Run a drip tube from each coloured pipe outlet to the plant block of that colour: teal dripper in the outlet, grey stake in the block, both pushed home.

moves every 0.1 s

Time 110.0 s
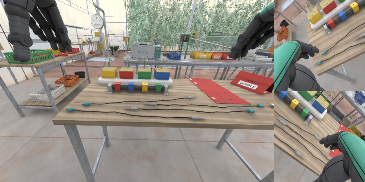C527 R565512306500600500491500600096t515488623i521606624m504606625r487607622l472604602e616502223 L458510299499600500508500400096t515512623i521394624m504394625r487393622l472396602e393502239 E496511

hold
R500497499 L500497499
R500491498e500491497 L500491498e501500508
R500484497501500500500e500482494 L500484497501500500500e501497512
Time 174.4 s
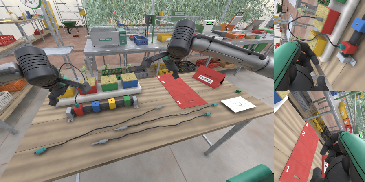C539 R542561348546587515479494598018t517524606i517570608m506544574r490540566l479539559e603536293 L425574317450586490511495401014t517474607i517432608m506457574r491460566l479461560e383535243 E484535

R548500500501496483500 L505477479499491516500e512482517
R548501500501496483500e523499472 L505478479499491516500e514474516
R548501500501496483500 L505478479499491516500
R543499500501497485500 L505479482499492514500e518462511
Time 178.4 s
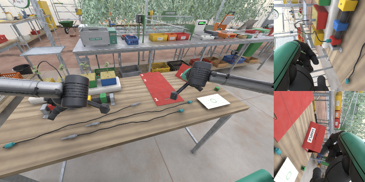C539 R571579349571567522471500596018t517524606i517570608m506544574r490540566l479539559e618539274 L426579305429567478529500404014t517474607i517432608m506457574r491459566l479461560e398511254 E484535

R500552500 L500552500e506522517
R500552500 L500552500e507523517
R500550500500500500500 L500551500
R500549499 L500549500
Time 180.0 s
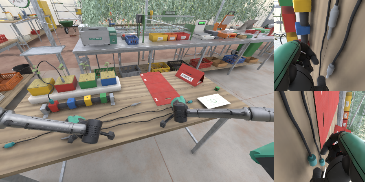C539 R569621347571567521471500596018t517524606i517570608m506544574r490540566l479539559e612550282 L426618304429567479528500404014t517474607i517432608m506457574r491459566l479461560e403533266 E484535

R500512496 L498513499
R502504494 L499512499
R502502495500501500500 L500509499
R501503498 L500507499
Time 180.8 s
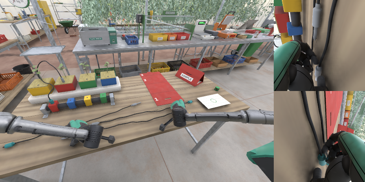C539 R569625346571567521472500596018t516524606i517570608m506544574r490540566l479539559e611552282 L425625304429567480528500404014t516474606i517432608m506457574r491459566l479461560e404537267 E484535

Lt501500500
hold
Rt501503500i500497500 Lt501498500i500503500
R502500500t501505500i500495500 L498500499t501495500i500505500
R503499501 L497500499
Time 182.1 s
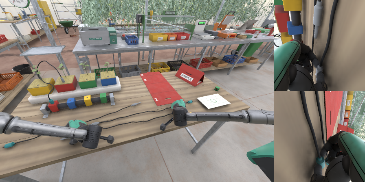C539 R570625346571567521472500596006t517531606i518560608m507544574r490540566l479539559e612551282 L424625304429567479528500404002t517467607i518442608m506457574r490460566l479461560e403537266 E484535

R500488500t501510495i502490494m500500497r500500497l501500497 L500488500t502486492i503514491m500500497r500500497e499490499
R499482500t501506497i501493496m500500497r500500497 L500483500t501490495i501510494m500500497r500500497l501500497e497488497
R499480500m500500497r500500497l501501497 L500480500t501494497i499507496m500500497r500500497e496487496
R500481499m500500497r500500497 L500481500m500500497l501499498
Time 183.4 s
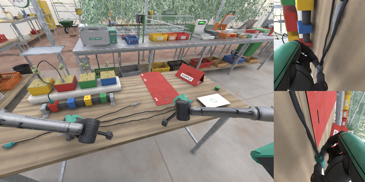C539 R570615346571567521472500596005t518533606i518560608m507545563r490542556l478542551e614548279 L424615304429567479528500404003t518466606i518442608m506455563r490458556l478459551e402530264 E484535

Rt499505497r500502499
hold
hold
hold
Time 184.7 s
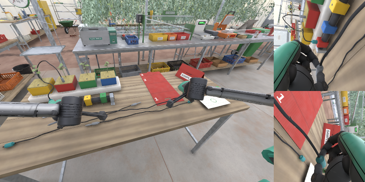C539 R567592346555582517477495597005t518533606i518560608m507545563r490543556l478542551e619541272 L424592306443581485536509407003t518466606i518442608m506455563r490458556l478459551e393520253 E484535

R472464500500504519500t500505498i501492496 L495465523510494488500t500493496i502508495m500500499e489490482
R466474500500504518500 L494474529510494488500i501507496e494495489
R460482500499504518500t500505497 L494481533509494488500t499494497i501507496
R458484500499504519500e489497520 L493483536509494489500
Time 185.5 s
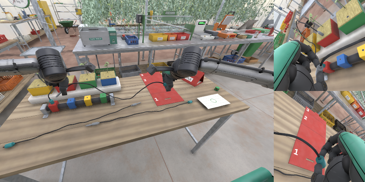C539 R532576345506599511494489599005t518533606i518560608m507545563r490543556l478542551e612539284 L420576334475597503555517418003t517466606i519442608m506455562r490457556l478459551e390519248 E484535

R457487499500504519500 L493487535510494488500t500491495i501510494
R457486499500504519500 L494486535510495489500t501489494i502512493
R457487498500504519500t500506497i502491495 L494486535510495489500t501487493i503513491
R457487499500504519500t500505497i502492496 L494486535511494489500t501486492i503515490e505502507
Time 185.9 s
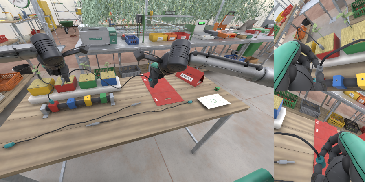C539 R513571344480597511503489599005t518533606i518560608m507545563r490543556l478542551e605539291 L418571350490598515565518426003t517466606i518442608m506455562r490457556l478459551e391521251 E484535

R457487499500504519500t500507497i502490495 L494487534511494488500t502484491i504516489e507501509
R457487498500504519500t500509495i502488493e480502517 L494486534510494488500
R457488498499504519500t501511494i502487492e481502516 L494487535510495489500t502482490i503518488
R457487499500504519500t501510495i502488493e478503516 L494487535510495489500
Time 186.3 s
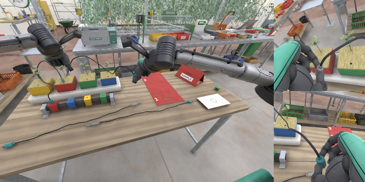C539 R494565343456589512512493599005t517533606i518560608m507545563r490543556l478542551e597540298 L416565365504596528573516434003t517466606i519442608m506455562r490457556l478459551e394522255 E484535

R458489498500504518500t501510494i503487492e479505515 L494491533511494488500
R460492498500504518500t501512493i503485491e477507514 L494496531511493487500
R468495499500504516500t501511494i503486492 L495506525511493487500
R477503498500503514500t500508496i500489494m500500499 L497520517512493487500
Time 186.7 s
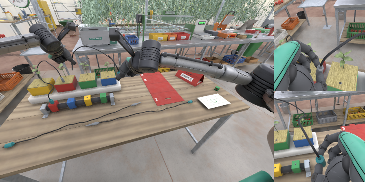C539 R479562343437576514519497598004t517533605i522559607m507545563r490543556l478542551e588543304 L415565377518588543581511443003t517466606i519442608m506455562r490457556l478459551e398525260 E484535

R488508499500502511500t501507497i499490495 L497533508512493487500
R496512499500501508500t501504498i498493496 L498541502512494487500t502484491i503516489
R500512499500501505500 L499539499510495489500t501488494i502513493r500499499l500499500
R500510499500501504500 L499530498508495491500t500492496i501509495
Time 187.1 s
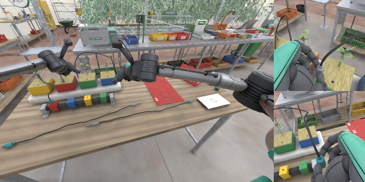C539 R476566342429569515521500598005t518533606i519560608m507545562r490543556l478542551e588547303 L414580379528576558587505451003t517466606i518442608m506455562r490457556l478458551e394536258 E484535

R501506500 L500517499i502509495e497509496
R501502500 L500506499502499498500e499501499
Lt501492496
hold
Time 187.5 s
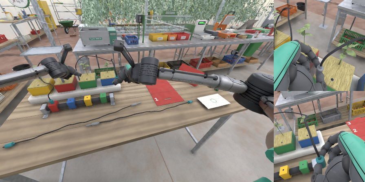C539 R476567342429568516521500598005t518533606i518560608m507545562r490543556l478542551e589548303 L414583379530574561588503453003t517466606i519442608m506455562r490456555l478458551e393538257 E484535

hold
hold
L500500500
hold
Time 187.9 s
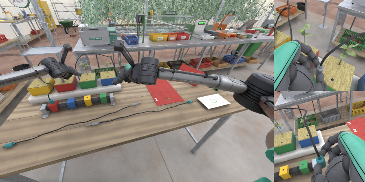C539 R476567342429568516521500598005t518533606i519560608m507545562r490543556l478542551e589548303 L414583379530574561588503453003t517466606i519442608m506455562r490456555l478458551e394538257 E484535

hold
L500499500
hold
hold
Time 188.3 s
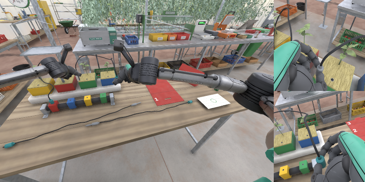C539 R476567342429568516521500598005t518533606i519560608m507545562r490543556l478542551e589548303 L414583379530574561588503453003t517466606i519442608m506455562r490456555l478458551e394538257 E484535

hold
L502500503
L504501507
L506502511501500499500
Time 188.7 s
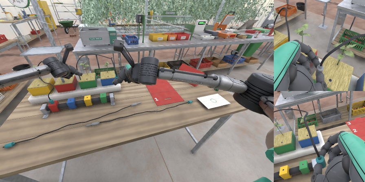C539 R476567342429568516521500598005t518533606i519560608m507545562r490543556l478542551e589548303 L415583381530574561588503453003t517466606i519442608m506455562r490456555l478458551e395538259 E484535

L508502513
L508502514501500499500
L508501514501500499500
L507501512501500499500
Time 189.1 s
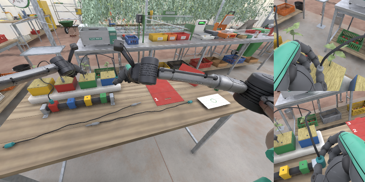C539 R476567342429568516521500598005t518533606i519560608m507545562r490543556l478542551e589548303 L419584387531572562588502453003t517466606i519442608m506455562r490456555l478458551e400540263 E484535

L506501509
L503502504501500500500
L501503501
L500503500
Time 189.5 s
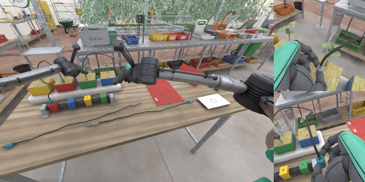C539 R476567342429568516521500598005t518533606i519560608m507545562r490543556l478542551e589548303 L420585389531572562588503453003t517466606i519442608m506455562r490456555l478458551e402541265 E484535

L500503500
L500504500
L500504499
L500504499
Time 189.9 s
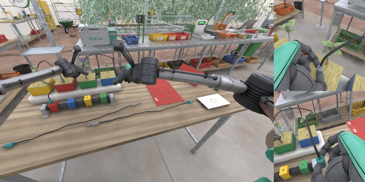C539 R476567342429568516521500598005t518533606i519560608m507545562r490543556l478542551e589548303 L420587388531572562588503453003t517466606i519442608m506455562r490456555l478458551e402542265 E484535

L499503500
L500502500
hold
hold
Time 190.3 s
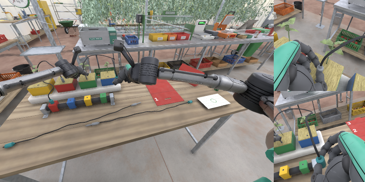C539 R476567342429568516521500598005t518533606i519560608m507545562r490543556l478542551e589548303 L420588389531572562588503453003t517466606i519442608m506455562r490456555l478458551e402542265 E484535

hold
L500504500t501489495i502512492m500500501
L500507500i502513492
L500508500t502488495
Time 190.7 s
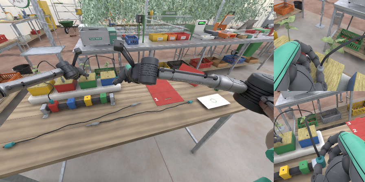C539 R476567342429568516521500598005t518533606i519560608m507545562r490543556l478542551e589548303 L420589389532572562588502453003t518466606i521443608m506455563r490456555l478458551e403543265 E484535

L499505500
L499505500t501486493i499513491
L499506501t502483491i499515490e502499501
L499508501t502481489i500517488
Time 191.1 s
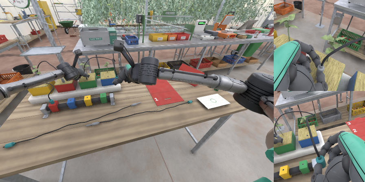C539 R476567343429568516521500598005t518533606i519560608m507545562r490543556l478542551e589548303 L420591389532571563588503453003t518467607i520443608m506455563r490456555l478458551e403544266 E484535

L499509501t502478487i502519486
L501509500t503476484i504521484
L501508500t503473481i505522482
hold
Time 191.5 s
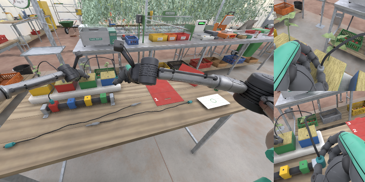C539 R476568343429568516521500598005t518533606i519560608m507545562r490543556l478542551e589548303 L419592389531571563588503453003t520467607i519443607m506455563r490456555l478458551e403544266 E484535

hold
L501503500i505522483
L501501500
L501500500
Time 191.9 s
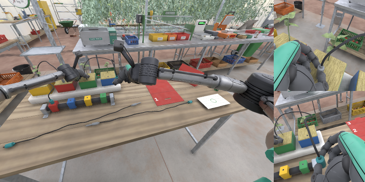C539 R476568342429568516521500598005t518533606i519560608m507545562r490543556l478542551e589548303 L420592389531572563588503453003t520467608i519443607m506455563r490456555l478458551e403544266 E484535

hold
hold
Lt500485492i502512493
Lt500501500i500501500
Li499499500
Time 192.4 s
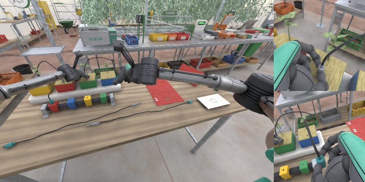C539 R476568342429568516521500598005t518533606i519560608m507545562r490543556l478542551e589548303 L420592389531572562588503453003t520467607i521443608m506455563r490456555l478458551e403544266 E484535

Lt500502500i498498500
Lt500502500i499498500
Lt500503500i499497500
Lt499506500i499494500m500501504r500502504l500501501
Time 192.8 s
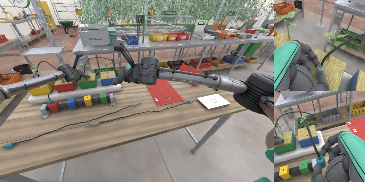C539 R476568342429568516521500598005t518533606i519560608m507545562r490543556l478542551e589548303 L420592389531572562588503453009t520471607i518439608m506455563r490457556l478458551e403544266 E484535

Lt498503499m500500506r500501503l501502505
Lt498500499i499496500m500500506r500502506l501502506
Lm500500506r500501504l501501503
L500499500m500501505l500500502
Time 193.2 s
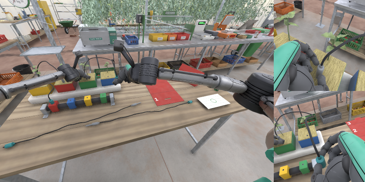C539 R476568342429568516521500598005t518533606i519560608m507545562r490543556l478542551e589548303 L420592389531572562588503453012t518472607i517434608m506456572r490459562l478460556e403544266 E484535

L500497500499500500500r500500502l500500502
L500494500498500500500r500500502
L501490500497500500500m500500501r500500502
L501487501497500500500r500500502l501500501
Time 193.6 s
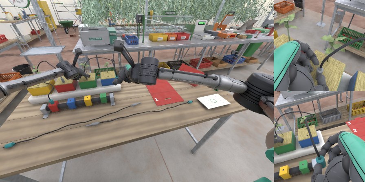C539 R476568342429568516521500598005t518533606i519560608m507545562r490543556l478542551e589548303 L420590389531573560588501453012t518472606i517434608m506456574r490459564l478460558e403543266 E484535

L501486501498500500500
L500490500498500500500
L500494500r500501501l500501501
L500498500
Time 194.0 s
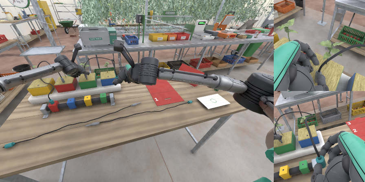C539 R476568342429568516521500598005t518533606i519560608m507545562r490543556l478542551e589548303 L420586389531575558588500453012t518472606i517434608m506456574r490460566l479461559e404541267 E484535

hold
hold
L500500499t500495500i501505500
L500501499
L499501499i501505500
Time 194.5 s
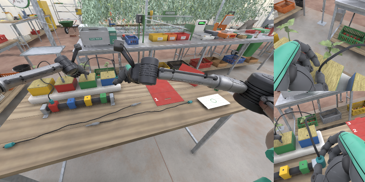C539 R476568342429568516521500598005t518533606i519560608m507545562r490543556l478542551e589548303 L420587389531575558588500453005t518468606i518438608m506456574r490460566l478461560e404541266 E484535

Lt500498500i500505500
Li500504500
Lt500498500i500503500
L501501500t500497500
L501502500t500500499
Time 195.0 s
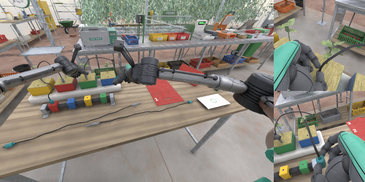C539 R476568342429568516521500598005t518533606i519560608m507545562r490543556l478542551e589548303 L420587389531575559588500453000t518465607i518443608m506456574r490460566l478461560e404541266 E484535

L501505500t500496497i501506497m500500499r500500499l501500499
L500506500t501489493i502513492m500500497r500500497l501500497
L500509500t501488494m500500497
L500511500i500511494m500500497r500500497l501500497
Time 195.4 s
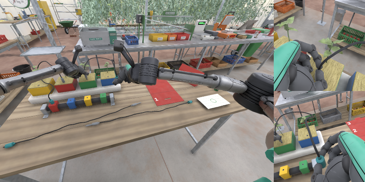C539 R476567343429568516521500598005t518533606i519560608m507545562r490543556l478542551e589548303 L420588389532574559588500452000t519463604i524446606m506456571r490460563l479461557e404542267 E484535

L499514500m500500497r500500497
L498516501m500500497l500500498e502503502
L498519501t500491497i497509496m500500497r500500497l500500498e503504502
L498521502t499492498i497508496m500500497l500499498e504506503
